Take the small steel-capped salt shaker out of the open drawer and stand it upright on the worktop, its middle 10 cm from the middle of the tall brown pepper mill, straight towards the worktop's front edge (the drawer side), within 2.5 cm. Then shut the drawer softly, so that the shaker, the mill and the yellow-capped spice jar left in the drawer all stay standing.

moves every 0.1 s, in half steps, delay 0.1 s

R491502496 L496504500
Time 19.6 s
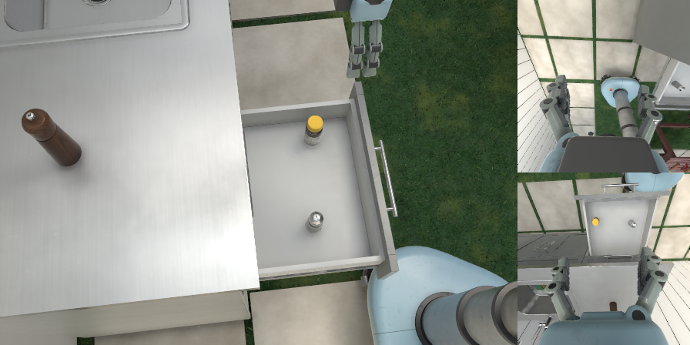C571 R536680371499600500512500401104e600595403 L492707191499600500488500599104e565674200

R491504496499502498500
R490510494497506499500
R486520492493512500500 L495504499
R481530488487522501500
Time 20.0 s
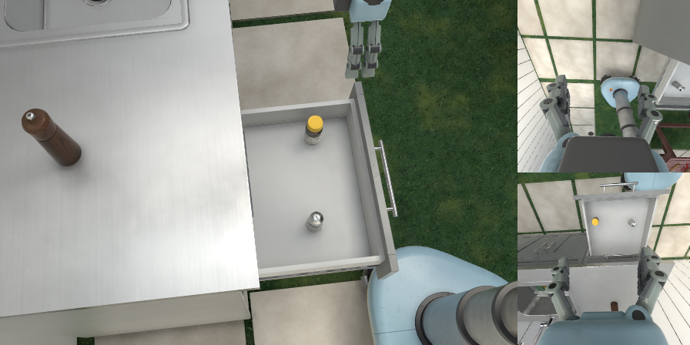C571 R536681371500600500510500400104e600596403 L492707191499600500488500599104e565675200

R477542488480532502500
R475554485476542503500
R472566480472548500500
R470574473468556498500
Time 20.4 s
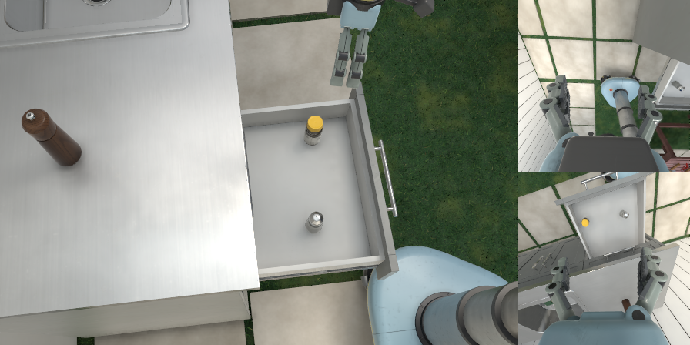C571 R534688369497599488489488401104e601606407 L492707190499600500488500599104e565675200

R468582470463562496500
R454578481462572499500e555694526
R457588463457572490500e558748501
R484608445455570475500
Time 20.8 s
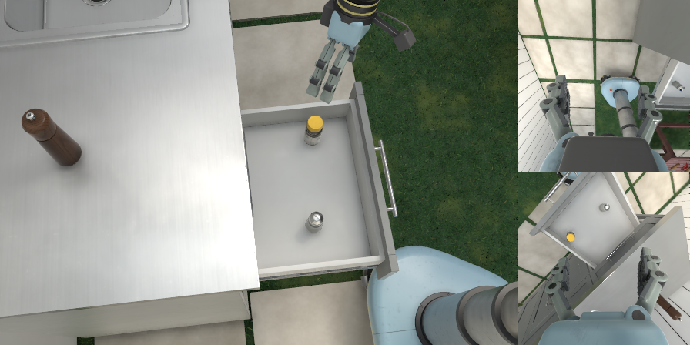C571 R530704366486593466444464425104e607629412 L492707190499600500488500599104e565675200

R495616436454568469500
R499606447458570469500
R501598446459568470500
R506594448462564467500
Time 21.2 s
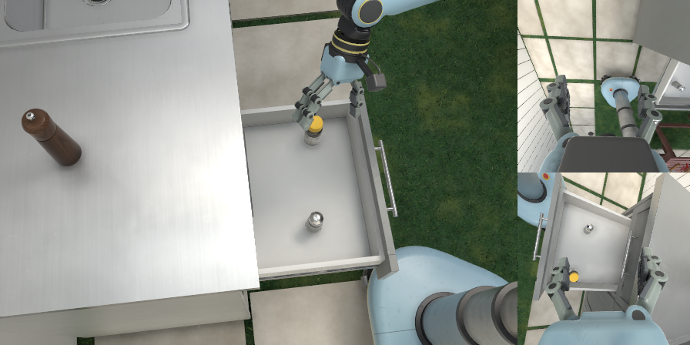C571 R530722355484583447414462467104e614669404 L492707190499600500488500599104e565675200

R508586447465558467500
R510576446467552468500
R509566448470544473500
R508554454475536477500
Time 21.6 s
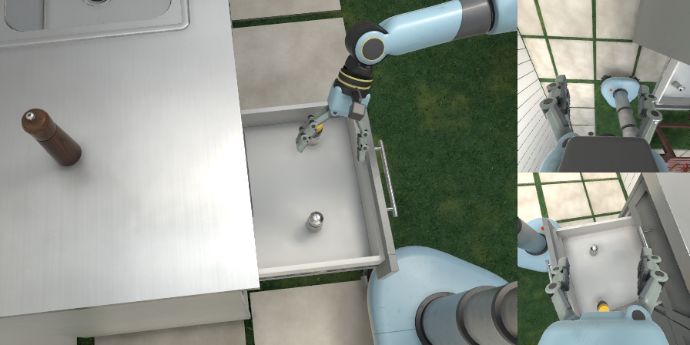C571 R533741343476571434403484518104e621685394 L492707191499600500488500599104e565675200

R507542464482526481500
R504530472487518487500
R503518485493510492500
R499510494498504497500
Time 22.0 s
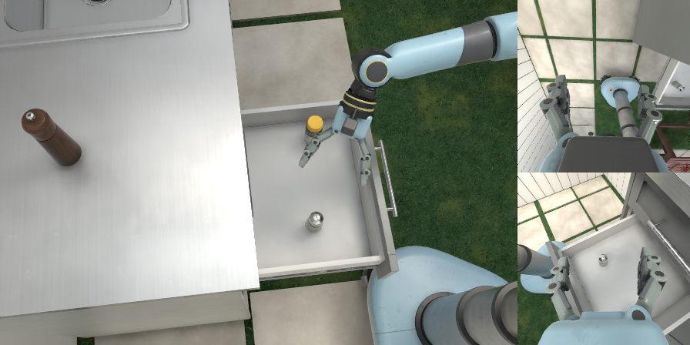C571 R535748336472566430407499536104e625694386 L492707191499600500488500599104e565675200

R497504499
hold
hold
hold
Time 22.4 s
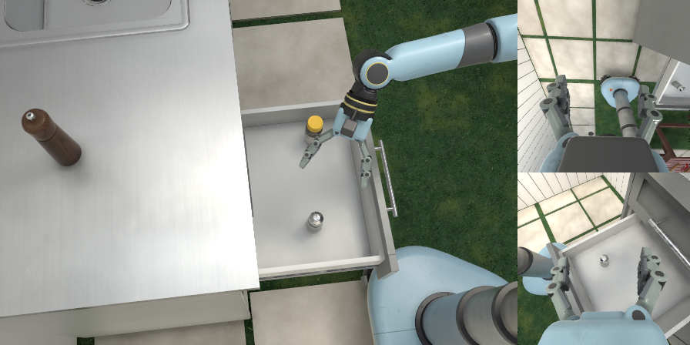C571 R535748335472566430407500537104e625694385 L492707191499600500488500599104e565675200

hold
hold
R493506500
R493508500
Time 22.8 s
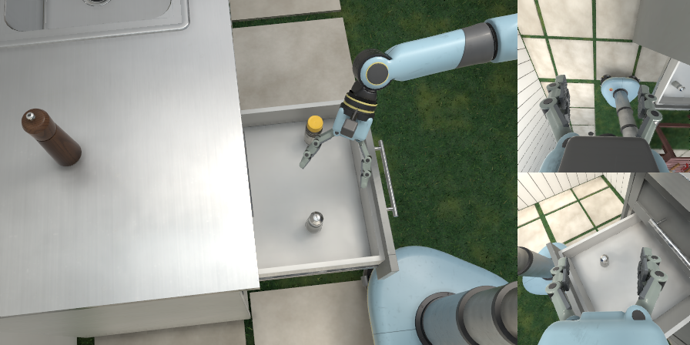C571 R535748335472566430407500537104e625694385 L492707191499600500488500599104e565675200

hold
hold
hold
R497506499 L495506499
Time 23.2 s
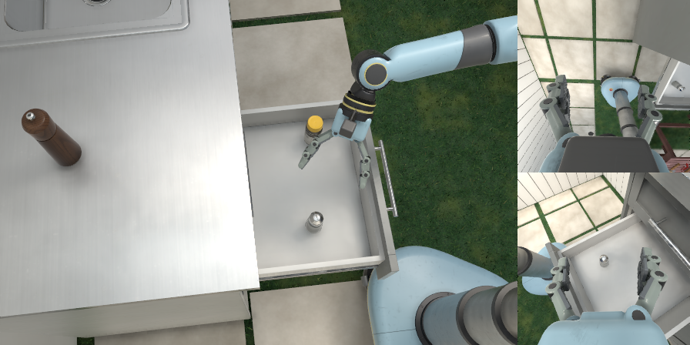C571 R535749335472566430407500537104e625695384 L492707191499600500488500599104e565675200

R497516499e513498513 L495516499e510526501
R497532499e514514515 L495532499e508544502
R497546499e514528515 L496548500e508560502
R496558500e513536511 L495558499e510566501
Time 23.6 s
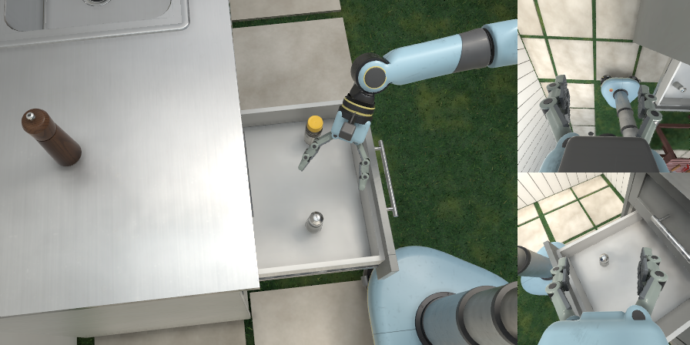C571 R535753335472566430407500537104e625697384 L492711190499600500488500599104e565677200

R496560500e511536507 L495560499e510564501
R498552501e512532512 L495552499e507560500
R497544499e512528516 L493544500e507558500
R497544499e513528518 L494544501e505558501
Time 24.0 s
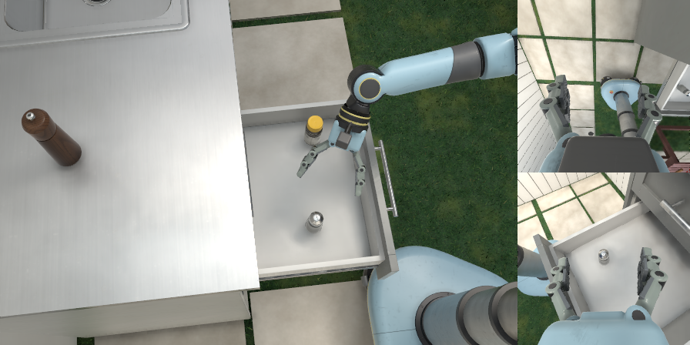C571 R535763335472566430407500536104e625707383 L492722190499600500488500599104e565687200

R497548499e511530515 L496550500e507560500
R498546501e512528516 L495550499e507558500
R498544501e510526517 L495550499501500497500e507558500
R496544500e510528517 L495552499e505560501
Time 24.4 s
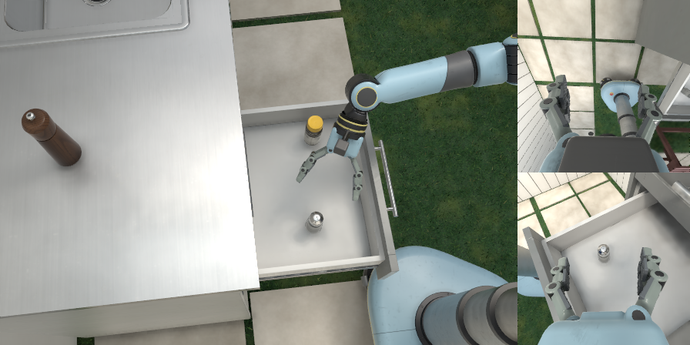C571 R535772335472566430407500537104e625715384 L492731190499600500488500599104e565697200

R496542500e509528520 L496554500e505562501
R495532499e510520524 L497542499e505558501
R497518499e510506522 L497524499e505540501
hold
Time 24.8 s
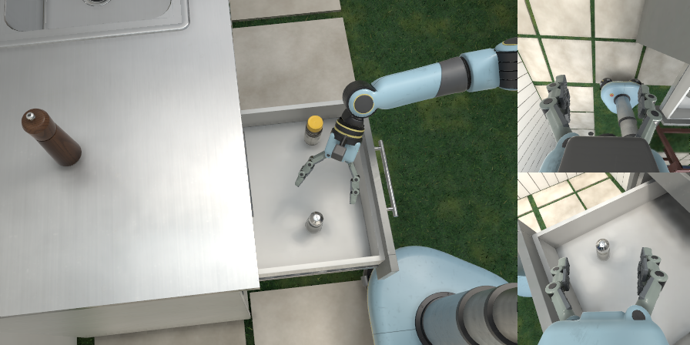C571 R535779335472566430407500537104e625723385 L492740191500600500488500599104e564706200

hold
hold
hold
hold
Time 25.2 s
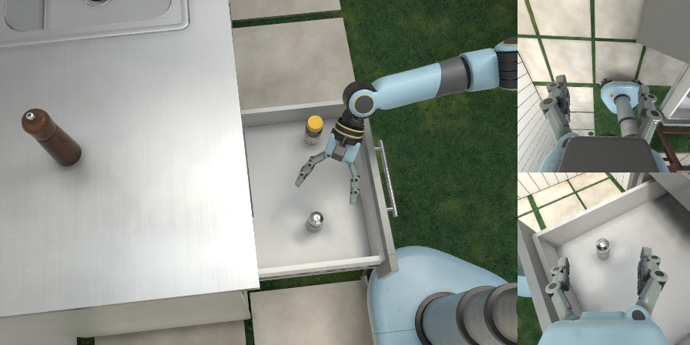C571 R535779335472566430407500537104e625723386 L492740191500600500488500599104e564707200

R493524488500500500490
R489544474500500500479
R487558466
R487558466
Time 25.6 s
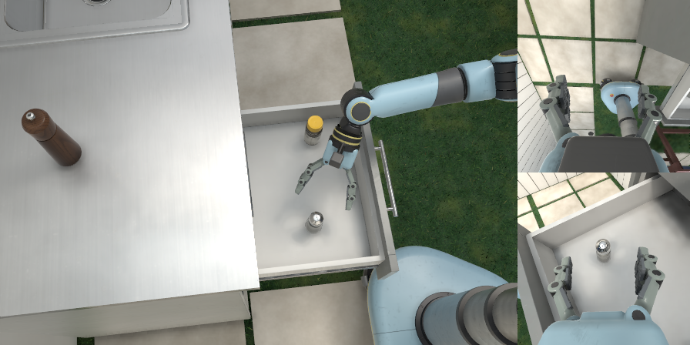C571 R534784332472565430407500536092e624727381 L492740191500600500488500599104e564708200

R486556469
R487552473
R488548475
R489546474
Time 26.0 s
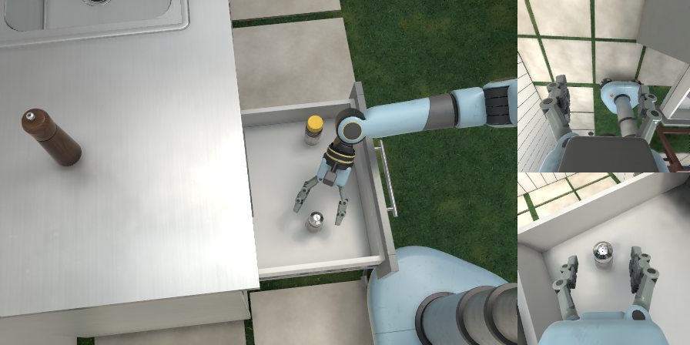C571 R531794326472565430407500536083e622735370 L492740190500600500488500599104e564708200

R489542477
R491534480
R493522488
hold
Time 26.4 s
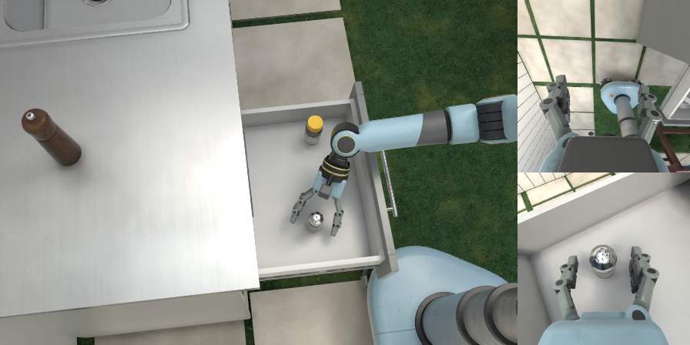C571 R530801322472565430407500536083e619739362 L492740190500600500488500599104e564708200

hold
R498504501499500498460
R498504501499500498460
R498504501500500500460
